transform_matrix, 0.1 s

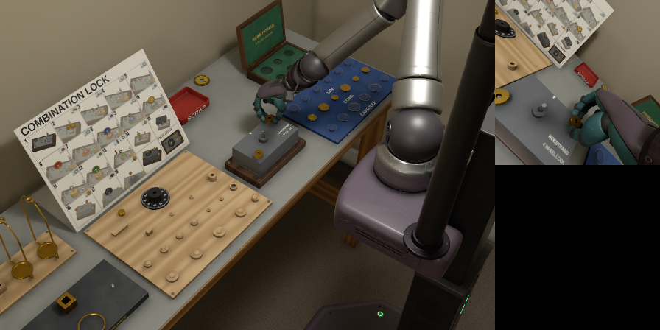R 513 -142 85, 0 0 -100, 99 17 0, 19, tips 15 29 124, 24 63 125, 6 63 125, -10 40 65, -21 39 58. Base. Camera -231 985 1272, 41 -57 -71, -81 -59 0
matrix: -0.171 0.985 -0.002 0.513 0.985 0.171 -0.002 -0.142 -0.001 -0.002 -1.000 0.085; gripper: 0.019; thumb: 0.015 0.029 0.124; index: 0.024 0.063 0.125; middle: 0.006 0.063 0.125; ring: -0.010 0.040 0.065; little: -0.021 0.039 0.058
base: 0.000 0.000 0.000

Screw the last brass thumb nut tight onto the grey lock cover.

matrix: -0.041 0.999 -0.003 0.513 0.999 0.040 -0.001 -0.142 -0.001 -0.003 -1.000 0.086; gripper: 0.003; thumb: 0.016 0.045 0.119; index: 0.023 0.056 0.123; middle: 0.006 0.057 0.122; ring: -0.010 0.040 0.062; little: -0.020 0.039 0.056
